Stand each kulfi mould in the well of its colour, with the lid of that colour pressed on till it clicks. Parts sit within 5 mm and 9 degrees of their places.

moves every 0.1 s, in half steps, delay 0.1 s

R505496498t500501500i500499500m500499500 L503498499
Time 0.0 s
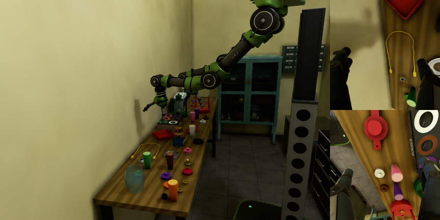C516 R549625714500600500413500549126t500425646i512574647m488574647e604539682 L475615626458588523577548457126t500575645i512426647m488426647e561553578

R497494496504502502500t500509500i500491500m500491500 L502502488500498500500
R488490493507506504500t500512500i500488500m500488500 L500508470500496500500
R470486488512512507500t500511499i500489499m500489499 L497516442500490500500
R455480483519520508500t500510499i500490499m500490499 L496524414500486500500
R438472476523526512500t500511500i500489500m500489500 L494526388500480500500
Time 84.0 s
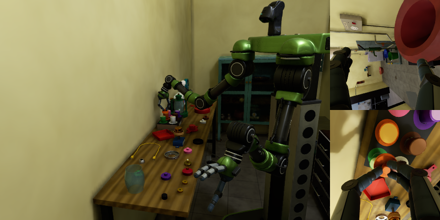C516 R492632722505600500598495517007t500488644i512512646m488511646e564607666 L523614413429533438525594522126t500575645i512426647m488426647e609633487

R501498578502508501500
R503498554
R504498531502502501500
hold
hold
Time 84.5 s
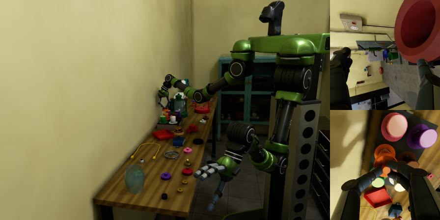C516 R492632736505600500599495512007t500488644i512512646m488511646e562598675 L523614413429533438525594522126t500575645i512426647m488426647e609633487

R501496498502500501500i500481491
hold
hold
R504512497
R504528497
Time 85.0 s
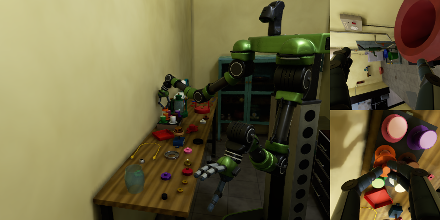C516 R492632737504600500599496512006t500488644i512512646m488511646e562598675 L523614413429533438525594522126t500575645i512426647m488426647e609633487

R504538497
R504538497
R504532497
R504528497
R504518497
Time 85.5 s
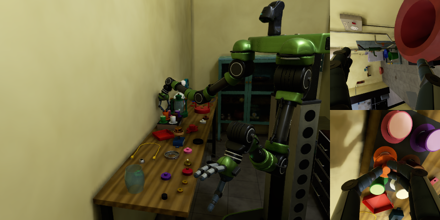C516 R492639736504600500599496512006t500488644i512512646m488511646e563600674 L523614413429533438525594522126t500575645i512426647m488426647e609633487

hold
hold
R500514500
hold
hold
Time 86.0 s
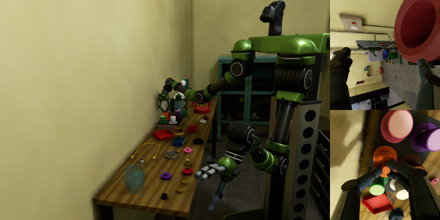C516 R493641736505600500599495512006t500487644i512512646m488511646e563600674 L523614413429533438525594522126t500575645i512426647m488426647e609633487

R504512497
R506522497
R506534497
R506542497
R505544498t500520490i500483493m500484493
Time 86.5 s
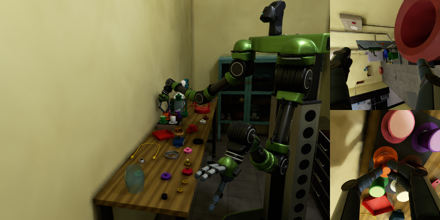C516 R493641736503600501599497512006t500488644i512512646m488511646e564601674 L523614413429533438525594522126t500575645i512426647m488426647e609633487

hold
hold
hold
R502526501
R501514503t500515493i500487495m500487495
R501504503t500505498i500495499m500496499
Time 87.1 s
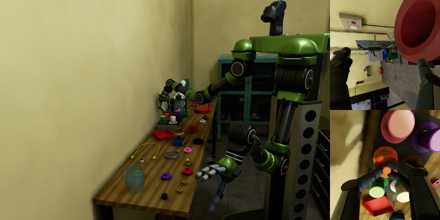C516 R493642736503600501599497512006t500489643i512512646m488512645e564601674 L523614412429533438525594522126t500575645i512426647m488426647e609633487

R501496503t500499500i500501500m500501500
R502492501t500498500i500502500m500502500
R503490499t500497500i500503500m500503500
Rt500496500i500504500m500504500
R504490497t500494501i500507501m500507501
